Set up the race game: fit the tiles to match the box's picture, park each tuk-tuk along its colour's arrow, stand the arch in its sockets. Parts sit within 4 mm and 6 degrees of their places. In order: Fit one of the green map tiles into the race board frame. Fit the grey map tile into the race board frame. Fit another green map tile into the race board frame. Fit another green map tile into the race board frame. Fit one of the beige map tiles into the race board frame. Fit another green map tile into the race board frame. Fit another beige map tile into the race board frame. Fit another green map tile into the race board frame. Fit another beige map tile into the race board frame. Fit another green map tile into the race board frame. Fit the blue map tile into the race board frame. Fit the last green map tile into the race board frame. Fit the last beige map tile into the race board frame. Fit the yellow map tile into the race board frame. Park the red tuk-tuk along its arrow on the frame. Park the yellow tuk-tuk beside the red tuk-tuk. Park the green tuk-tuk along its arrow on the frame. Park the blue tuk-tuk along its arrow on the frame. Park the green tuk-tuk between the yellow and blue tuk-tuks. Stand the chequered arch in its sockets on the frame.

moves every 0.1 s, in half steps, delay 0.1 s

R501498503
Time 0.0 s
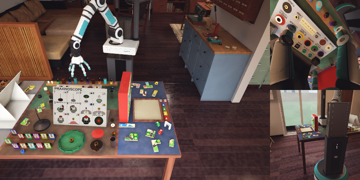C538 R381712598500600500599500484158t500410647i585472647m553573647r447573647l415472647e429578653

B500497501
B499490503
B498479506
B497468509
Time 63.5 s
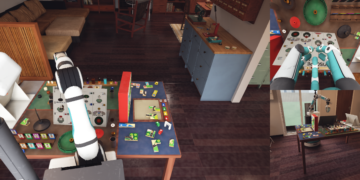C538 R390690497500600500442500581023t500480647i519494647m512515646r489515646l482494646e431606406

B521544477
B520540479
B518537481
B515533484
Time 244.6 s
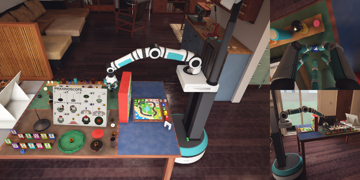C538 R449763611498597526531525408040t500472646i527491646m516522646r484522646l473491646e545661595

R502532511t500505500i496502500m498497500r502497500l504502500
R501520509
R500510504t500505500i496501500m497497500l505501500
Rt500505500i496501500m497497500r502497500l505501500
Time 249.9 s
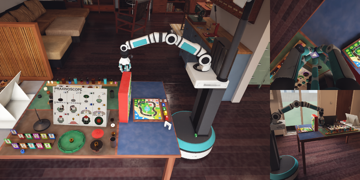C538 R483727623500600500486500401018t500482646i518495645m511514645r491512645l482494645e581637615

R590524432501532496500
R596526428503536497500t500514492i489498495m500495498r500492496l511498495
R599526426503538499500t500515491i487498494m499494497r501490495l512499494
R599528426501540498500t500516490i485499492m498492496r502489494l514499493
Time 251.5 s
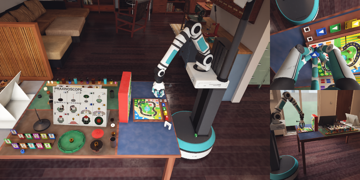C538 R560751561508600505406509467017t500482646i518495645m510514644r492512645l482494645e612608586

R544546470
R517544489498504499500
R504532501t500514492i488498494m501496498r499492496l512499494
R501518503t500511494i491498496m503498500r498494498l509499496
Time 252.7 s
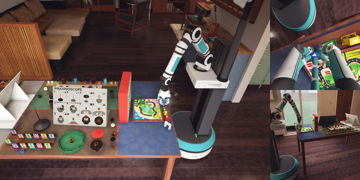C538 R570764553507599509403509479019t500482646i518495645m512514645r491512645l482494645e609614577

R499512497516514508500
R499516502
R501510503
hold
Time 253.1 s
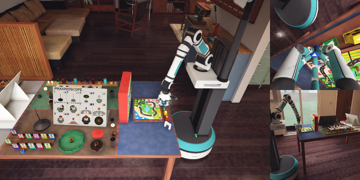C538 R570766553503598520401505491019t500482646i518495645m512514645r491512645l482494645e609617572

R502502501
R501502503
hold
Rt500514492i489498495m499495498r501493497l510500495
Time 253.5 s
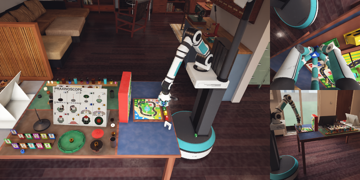C538 R570767553503598520401505491019t500482646i518495645m512514645r491512645l482494645e609617571

Rt500516491i487498494m498494497r502491496l512500494
Rt500517490i486498493m496492496r503490495l514500493
Rt500510495i491499496m498496498r502494497l508500496
Rt500502500i498500500m500499500r500499500l501500500
Rt500499500i501500500m501501500r499501500l499500500
hold
Rt500499499i501499500m501501500r499501500l499499500
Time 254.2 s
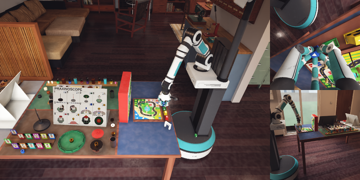C538 R570767553503598520401505491020t500480647i519495645m511515645r491513645l481494645e609617571

Ri501499500m502501500r499501500
Rt500496500i504498500m504504500r497503500l496498500
Rt500494500i507497501m504505501r495506501l494498501
Ri506497501m503505501r495506501
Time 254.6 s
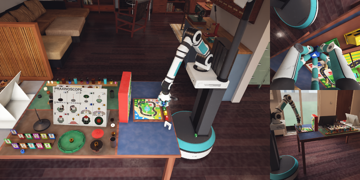C538 R570767553503598520401505491027t500477646i522494645m514517645r489515645l479493645e609617571

Ri503498501m501503501r497505501
Rt500497501i502499501m501503501r497504501l497499501
R502496501t500498500m502504501
R502490501t500497500i502499500m503505501r498503500l497499500
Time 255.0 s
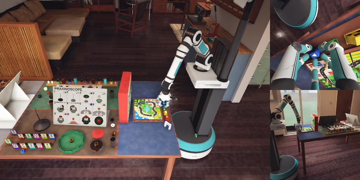C538 R570767553503598520401505491037t500472647i527491646m515520646r484521646l474491646e609617571

R502484501m503505501l498500500
R501476503m501502501r499502500
R501468503
R501464503m499499500
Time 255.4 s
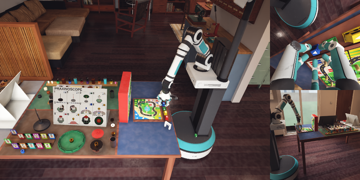C538 R570763553503598520401505490044t500470646i528491646m518525647r483524646l472491647e610615572

R502466501
R502474501
R502486501
hold
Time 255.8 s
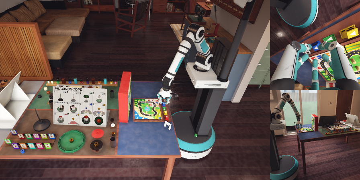C538 R570757553502598520401504491044t500470646i529491646m518524647r483524646l472491647e614612575

hold
R508496497500498500500
R514496486500494500500
R523498473499490502500
R532498461499488502500
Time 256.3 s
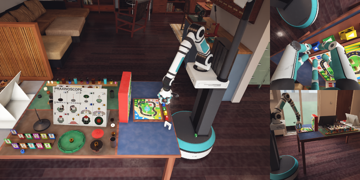C538 R571757551502598520401505489044t500470646i529491646m517524647r483524646l472491647e615611574

R546498447498484499500
R557500436497482497500
R568502428494480498500
R581502422493480497500
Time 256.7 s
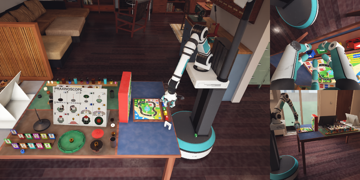C538 R580757540500598520403505478044t500470646i529491646m517524647r483524646l472491647e619611569

R597504421491482495500
R610510426493482491500
R621522435494482489500
R630530447496484488500
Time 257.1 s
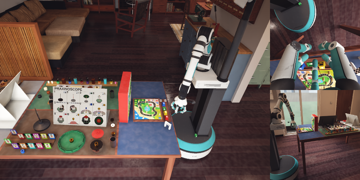C538 R599759523501599515407506464044t500470646i529491646m517524647r483524646l472491647e628612562

R636540464499486485500
R637546478499488485500
R634554496502492484500
R627558510504496484500
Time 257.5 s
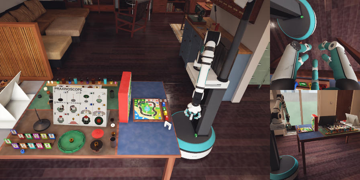C538 R627767514508599515412514454044t500470646i529491646m517524647r483524646l472491647e638616552

R615562525508500486500
R602564535509504486500
R585566546511510489500
R567566554510514491500
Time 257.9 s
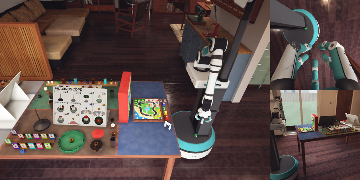C538 R652780517517596520415525454044t500470646i529491646m517524647r483524646l472491647e647624541

R548566559512518492500
R534564562513522494500
R524562565514524497500
R519558567513522499500
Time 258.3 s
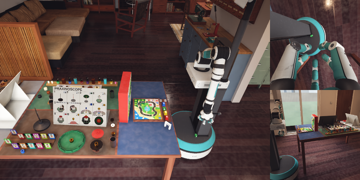C538 R664794529525593526411533468044t500470646i529491646m517524647r483524646l472491647e650635533

R515554568515522499500
R513550567515520501500
R512546564512520502500
R510540564512518502500
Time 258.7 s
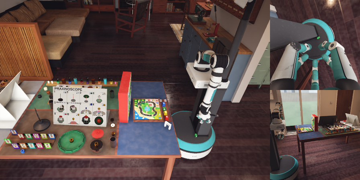C538 R668806543530590532408535486044t500470646i529491646m517524647r483524646l472491647e650648527

R506536558511516504500
R505530553511512504500
R506524545509510504500
R505518538507508503500
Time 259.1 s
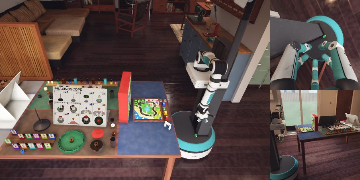C538 R670814556531588536406534500044t500470646i529491646m517524647r483524646l472491647e649657524

R502512529506506502500
R500506517
R501502509500502500500
R500500504500502500500
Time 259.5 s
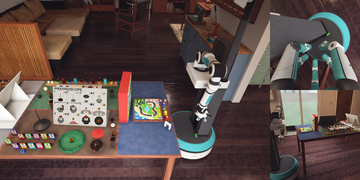C538 R671817561532587539405532506044t500470646i529491646m517524647r483524646l472491647e649662523

hold
hold
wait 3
R497500501
hold
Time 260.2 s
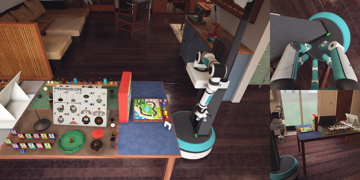C538 R671817562532587538405532507044t500470646i529491646m517524647r483524646l472491647e649662523

hold
hold
R501502503
R501508503e503510499
R500518500e502518501
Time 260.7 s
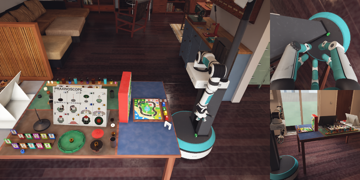C538 R671817562532587538405532507044t500470646i529491646m517524647r483524646l472491647e649663522

R500526500e502528501
R499534502e502536501
R499542502e501544498
R499550502e501552498
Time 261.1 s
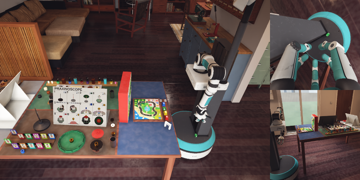C538 R671823562532587538405532507044t500470646i529491646m517524647r483524646l472491647e649668522

R499550502e501552498
R501546503e503548499
R500540500e502542501
R500540500e502542501
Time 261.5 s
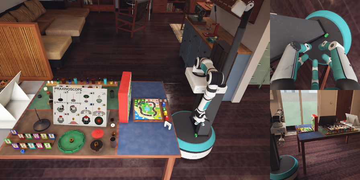C538 R671834562532587538405532507044t500470646i529491646m517524647r483524646l472491647e649679522

R499542502e502544501
R501546503e503548499
R499540502e502542501
R499540502e500540500
